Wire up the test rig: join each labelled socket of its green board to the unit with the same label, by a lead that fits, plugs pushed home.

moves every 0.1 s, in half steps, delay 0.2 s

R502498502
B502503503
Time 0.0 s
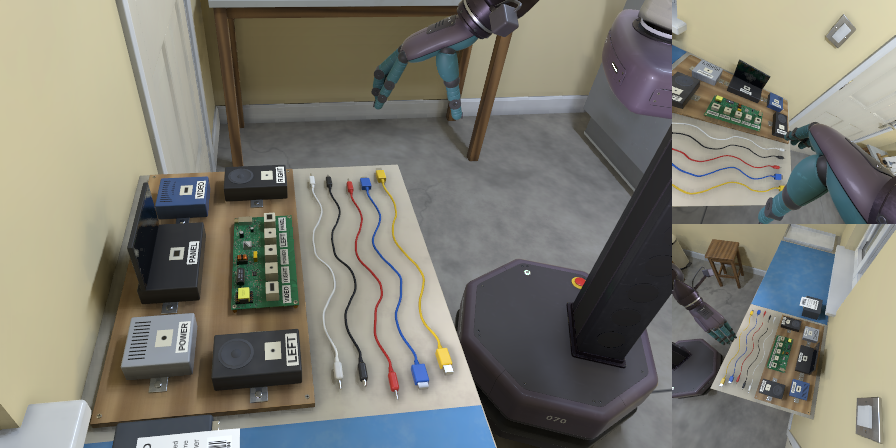C542 R535596423500600500403500525096t515488623i521606624m504606625r487607622l472604602e617481448

B508512511
B517524523
B524536533
B530544541
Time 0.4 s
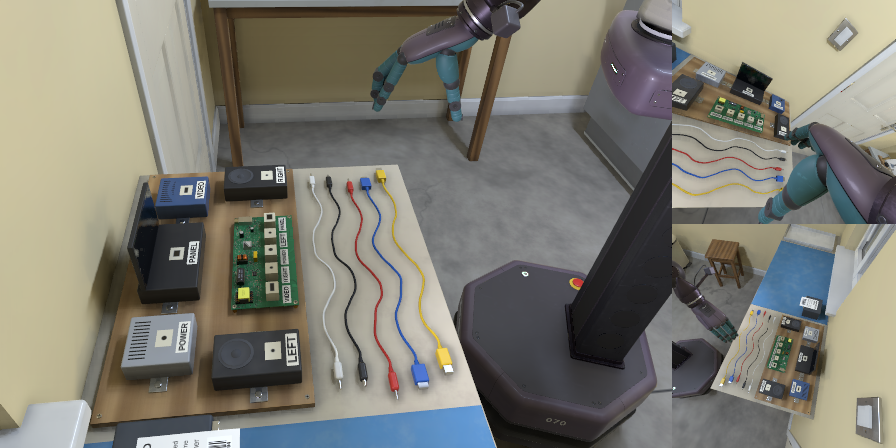C542 R534596418500600500403500523096t515488623i521606624m504606625r487607622l472604602e616481446

B533550546
B534552549
B533552548
B531548545
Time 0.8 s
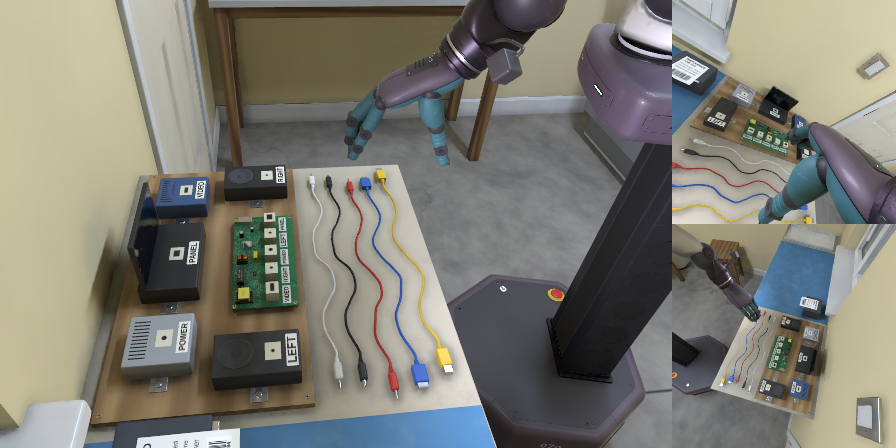C542 R524596386500600500401500511096t515488623i521606624m504606625r487607622l472604602e603481426

B527541539
B520531530
B513519518
hold
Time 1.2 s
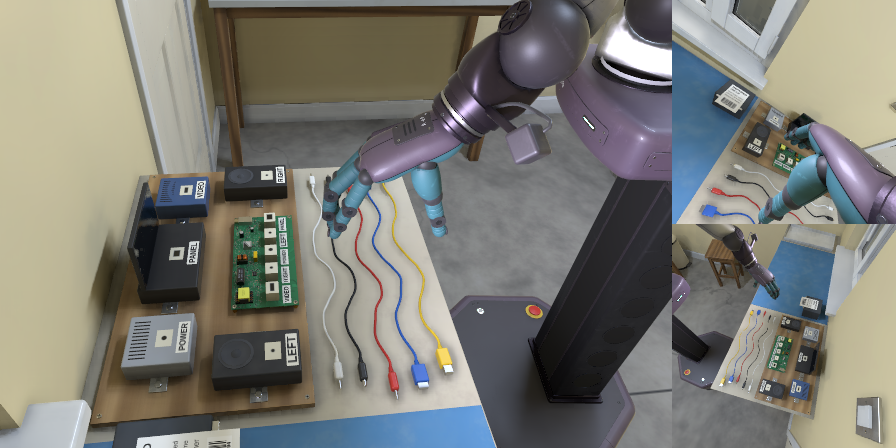C542 R518596353500600500400500498096t515488623i521606624m504606625r487607622l472604602e592481402

hold
hold
R503500499
hold
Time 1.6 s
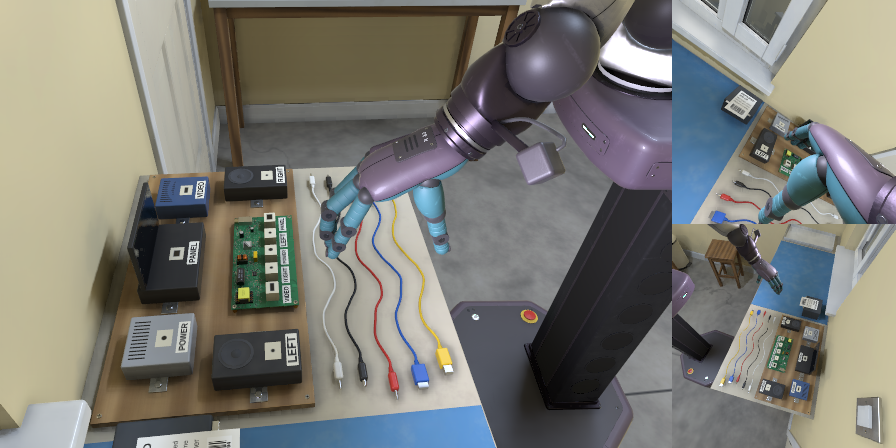C542 R518596349500600500400500497096t515488623i521606624m504606625r487607622l472604602e590480396

hold
hold
hold
R501500503
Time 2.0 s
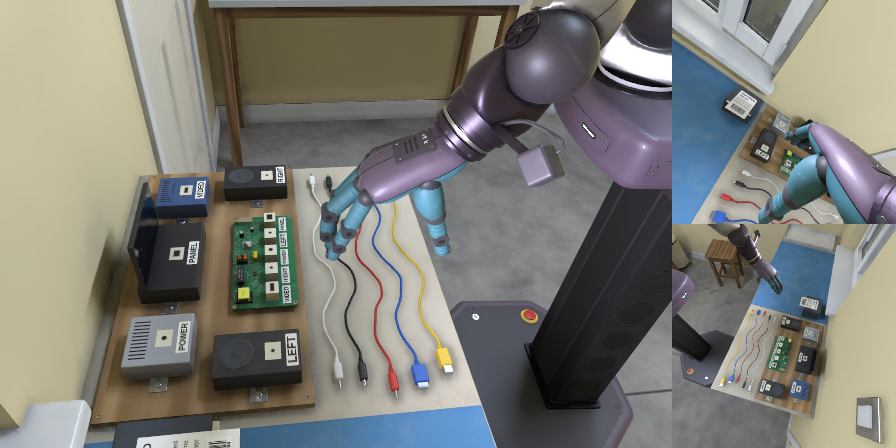C542 R518596348500600500400500497096t515488623i521606624m504606625r487607622l472604602e589481395

R501510503e499512497
R502528501e499530497
R504546501e499546497
R504558501e498556495
R501560503e498558493
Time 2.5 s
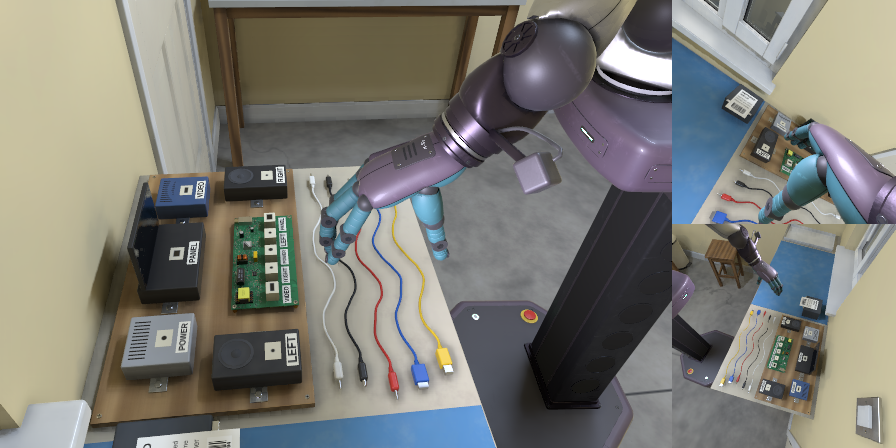C542 R518599348500600500400500497096t515488623i521606624m504606625r487607622l472604602e589482395

R501556503e499556496
R501544503e501552504
R501526503e502536507
hold
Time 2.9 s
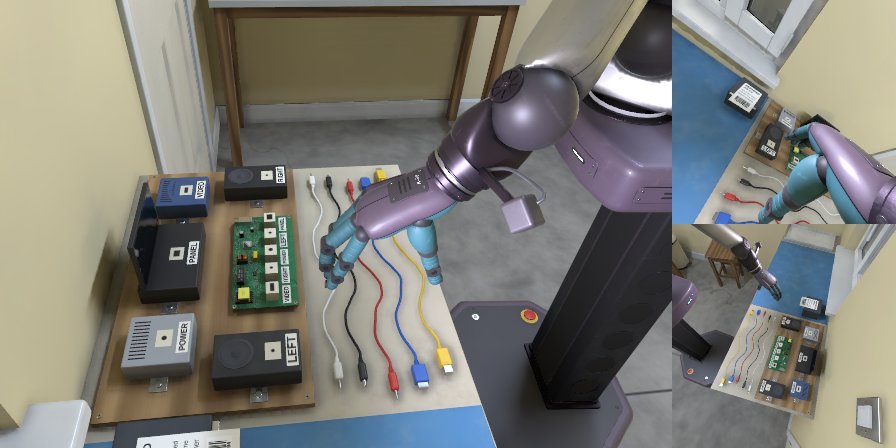C542 R518609348500600500400500496096t515488623i521606624m504606625r487607622l472604602e589492394

hold
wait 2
Ri499500500m500495500r500499500
Ri497500500m500471496r500482501l500495503
Ri495500500m501446477r501452490l503467506
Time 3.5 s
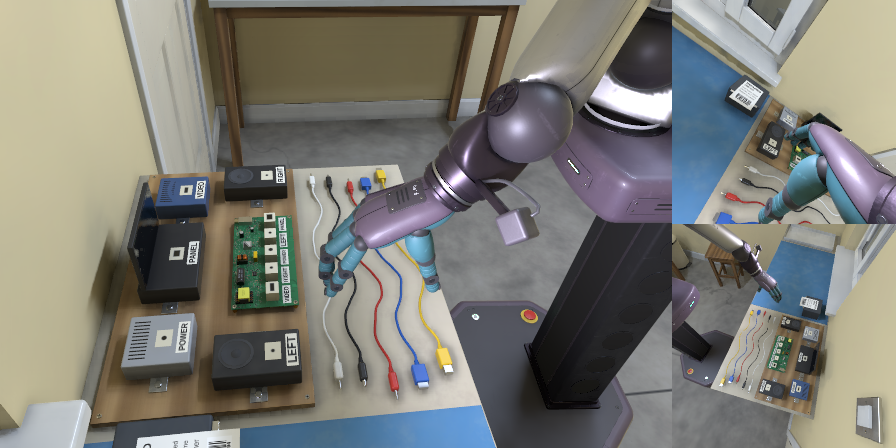C542 R518611348500600500400500497096t515488623i521606624m504606625r487607622l472604602e589496395

Ri495500500m502447460r502437461l507440489
Rm502468455r502455449l507442460
Rr501481459l502470454
Rm500499489r501498483l500494469
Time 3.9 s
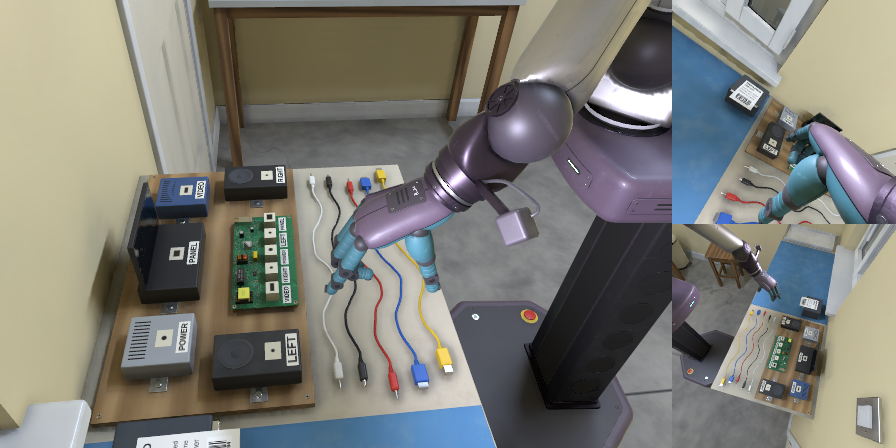C542 R518611348500600500400500497077t515488623i516605624m505554604r488558610l476570608e589496395

Rm500499496l501501489
Rr500501495l501500496
hold
Rr500500498
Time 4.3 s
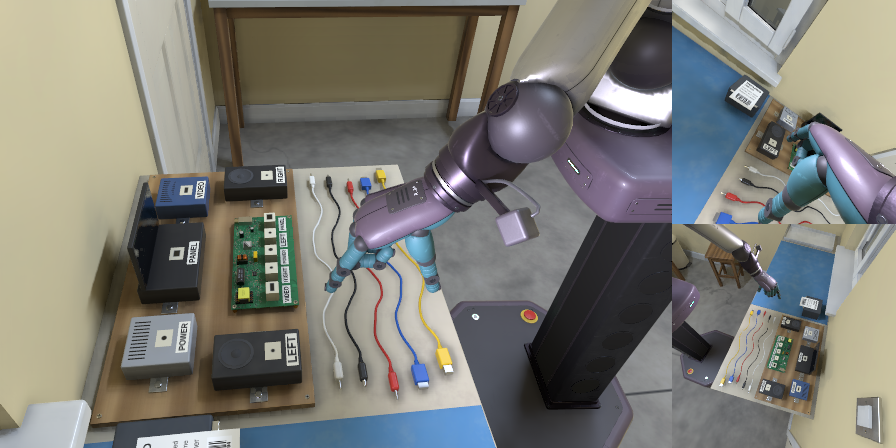C542 R518611348500600500400500497072t515488623i515605624m506544576r490540570l478539562e589496395

Rr500500499
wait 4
R503502503
R507510505497498497500
R513526505494494492500
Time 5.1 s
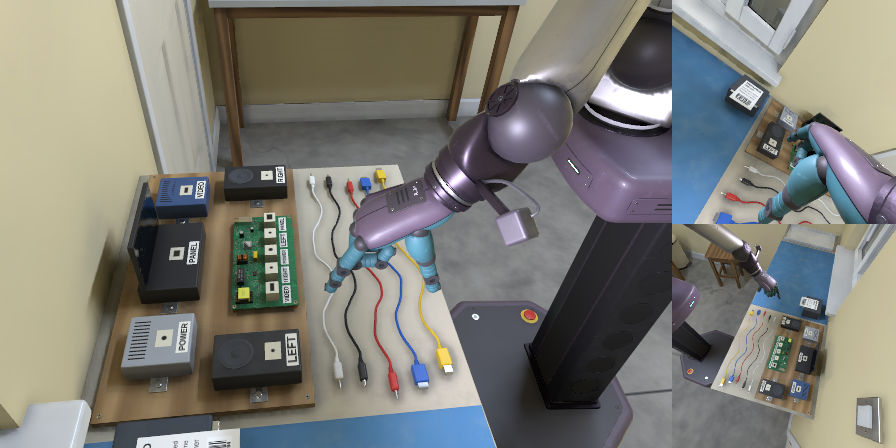C542 R518611348500600500400500497072t515488623i515605624m506543574r490540566l479539560e589496395

R519544507490492486500
R526560509488488481500e474514495
R534572512481486476500e467516493
R542576514475486474500
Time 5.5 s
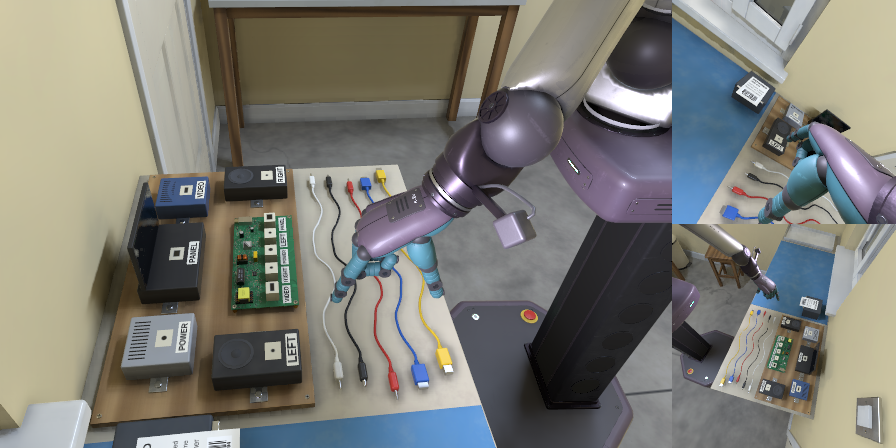C542 R520616348505600497400505493072t515488623i515605624m506543574r490540566l479539560e588497395

R545576516468486476500
R549574517464488477500e447526501
R548564519458490481500e444530504
R543552521455496484500e439532511
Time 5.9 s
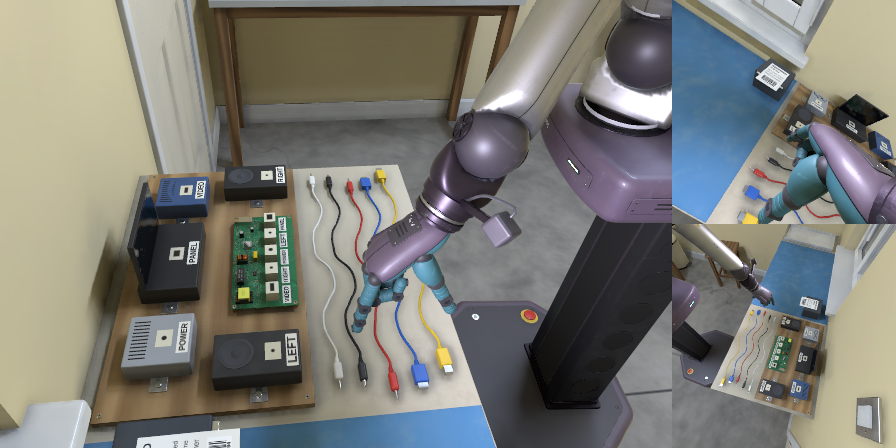C542 R527629350520597484403517483072t515488623i515605624m506543574r490540566l479539560e582500394

R536538523452500492500e438532514
R529524527453504496500e437534516
R521512531454508503500e438534519
R512502534459512509500e444534521
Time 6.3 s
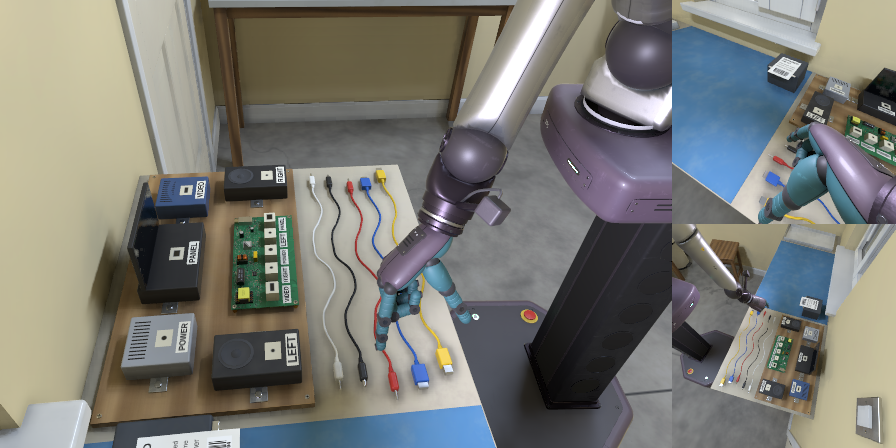C542 R534638352529588461405520476072t515488623i515605624m506543574r490540566l479539560e572505395

R506496538464516513500e448532522
R501490539469516515500e454530522
R498488537474516514500e461526520
R497488533481514512500e469522517
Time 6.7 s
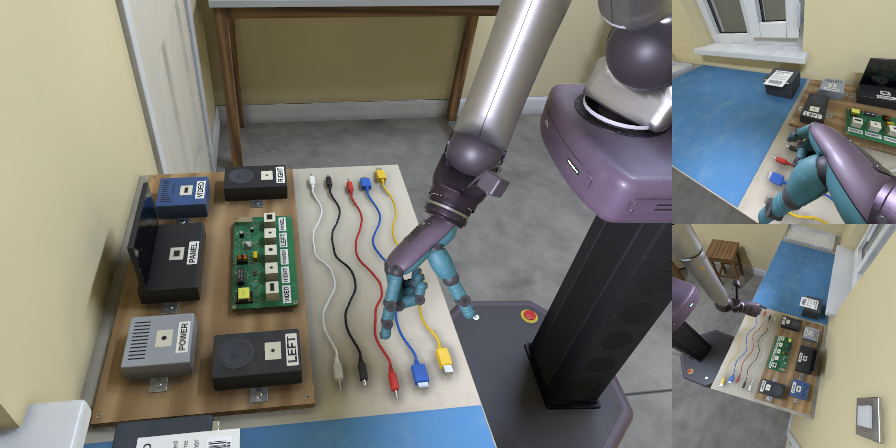C542 R536638356521577440403510479072t515488623i515605624m506543574r490540566l479539560e563510398

R498490525486512510500
R499492516
hold
hold
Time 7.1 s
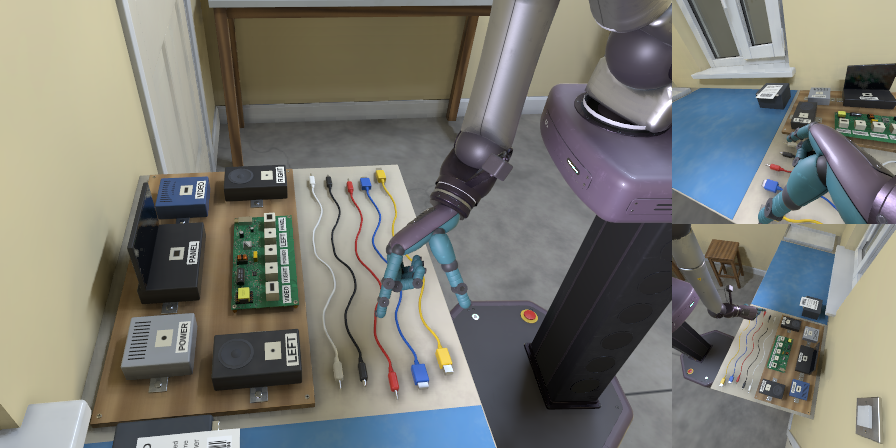C542 R535636361511571431401501486072t515488623i515605624m506543574r490540566l479539560e557514401

hold
R503498503
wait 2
R501508503t500510502i500484502
R501520503t500512502i500483502
R501538503499500502500t500512501i500485501
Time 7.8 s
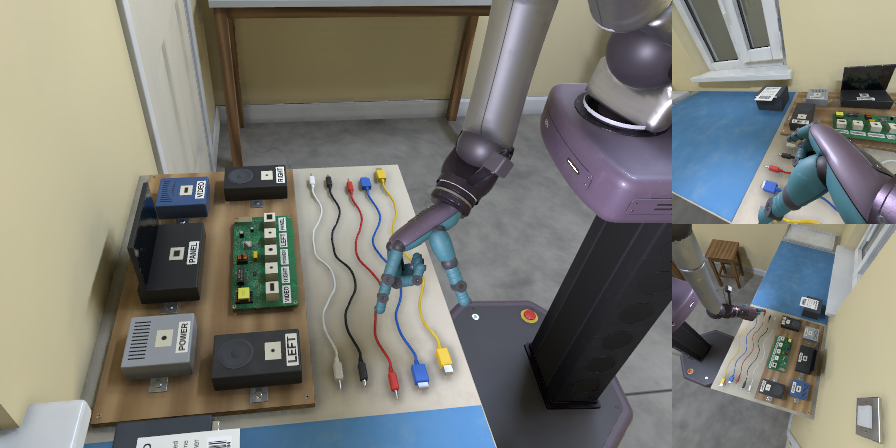C542 R535636362510571430401500487072t515488623i515605624m506543574r490540566l479539560e557514402

R503552503t500510500i500489500
R503560503t500509500i500489500
R505562504t500510500i500489500
R503552503t500510500i500489500
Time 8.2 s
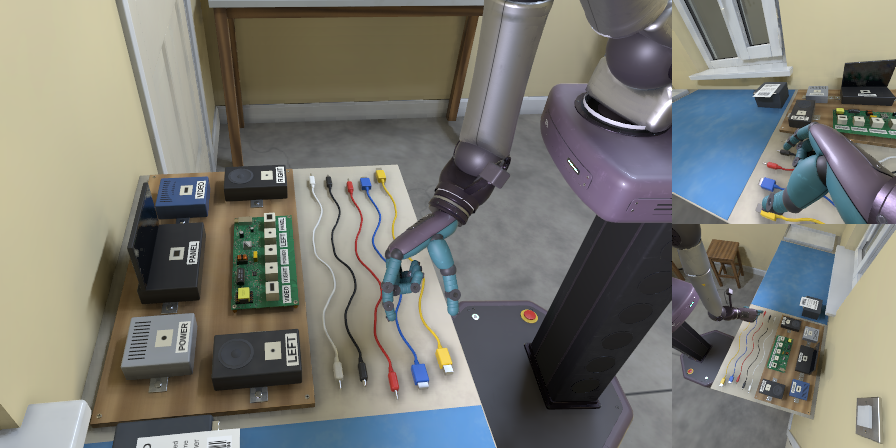C542 R535641362509571430401500487048t515502625i515586626m506543574r490540566l479539560e552520400

R504538501t500509500
R502522501t500509500i500494500
Rt500509500i500496500
Rt500502500
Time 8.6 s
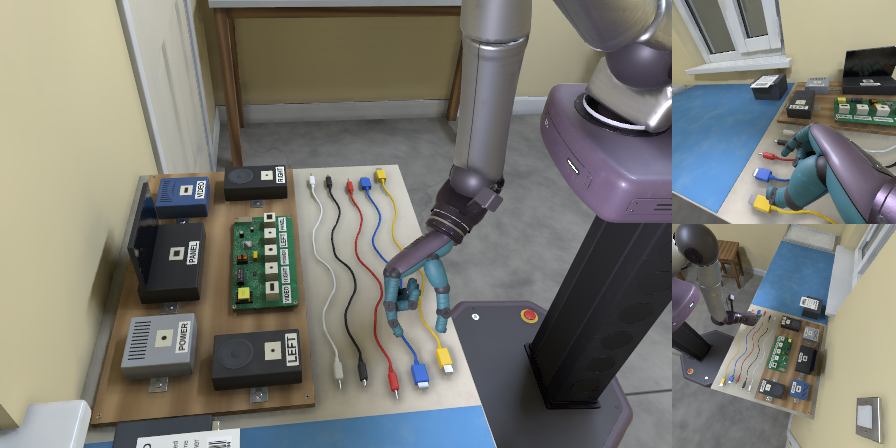C542 R535650362509571430401500486030t515513625i515573626m506543574r490540566l479539560e546530398

Rt500508498i501488497m500500499r500500499l500500499
Rt500505500i500499500m500501500r501500500l501500500
Rt501511498i501492498m500501499r500500499l500500499
Rt500501500i499505501m500500501r500500501l500500501
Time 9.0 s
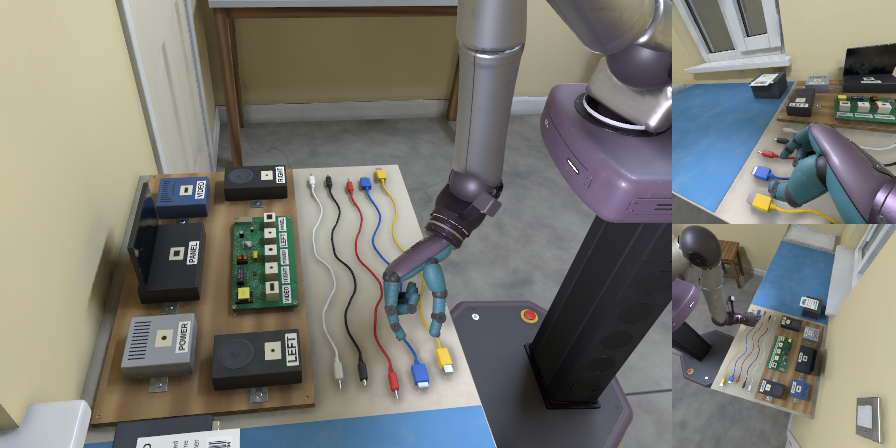C542 R535652362509571430401500487020t515521625i516567625m506543574r490540566l479539559e545532397

Rm500500501
hold
hold
R503498503
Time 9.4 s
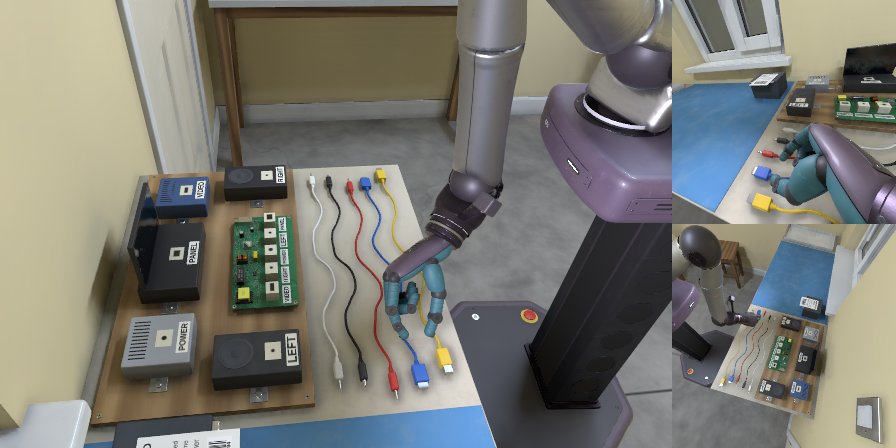C542 R535652362509571430401500487014t516527624i515567625m506543574r490540566l478539560e545532397

Rr500500499
hold
R503498503
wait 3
R502502494
R503508484
R504516470
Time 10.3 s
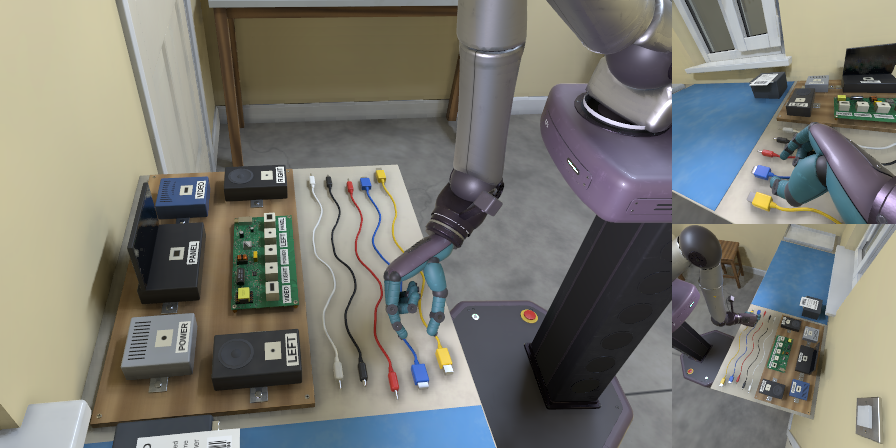C542 R535652362509571430401500487016t515525624i515568625m506544574r490540566l478539560e545531397

R506522458e504524465
R505528455e502530463
R506530460e502532465
R505530474e496532475
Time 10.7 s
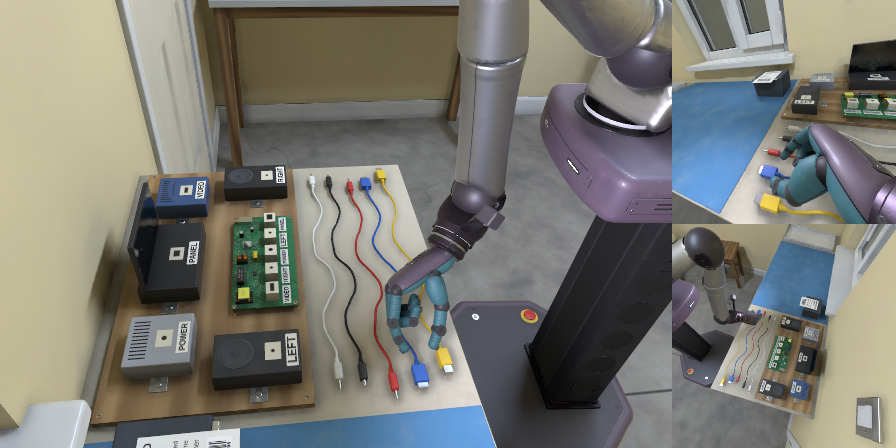C542 R536654357509571430401500486016t515525624i515568625m506544574r490540566l478539560e545534395

R503526486e495530483
R501520496
R502514501
hold
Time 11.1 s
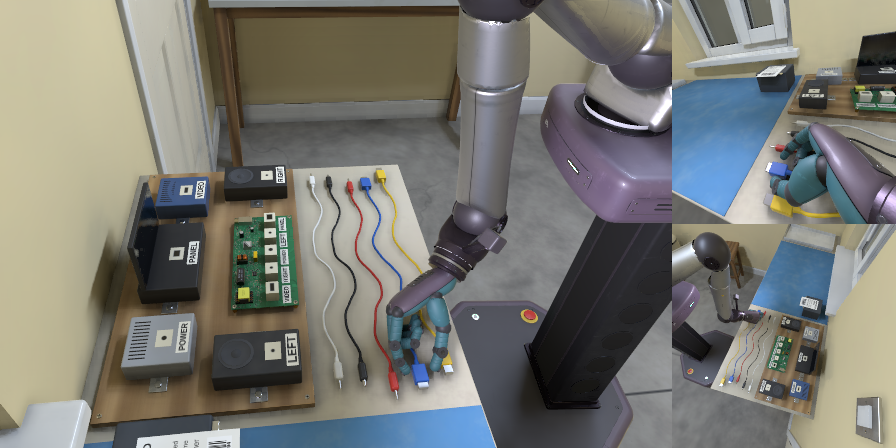C542 R536660352509571430401500486016t515525624i515568625m506544574r490540566l478539560e545539390

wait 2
Rt499504500i500495500
R503498503
hold
Rt499503500i500495500
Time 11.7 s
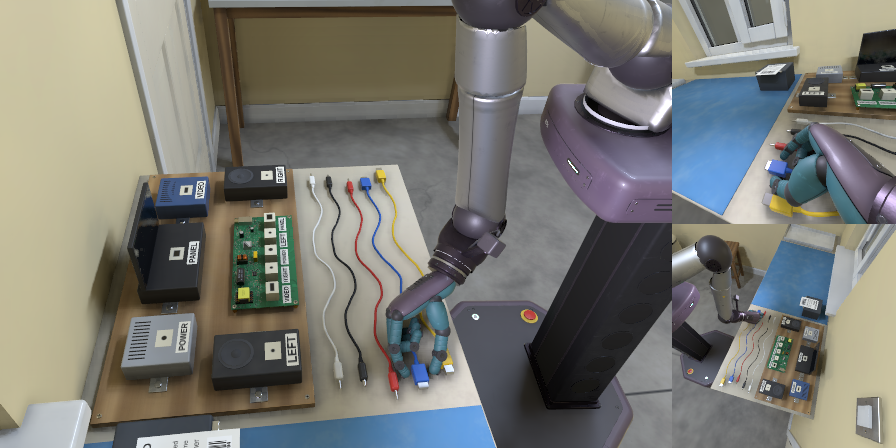C542 R536661352509571430401500487016t516525624i515568625m506544574r490540566l478539560e544541389

Rt499503500i500495500
Rt499503500i500495500
Rt500503499i501495498
Rt501514496i503485495m500500498r500500498l501501498
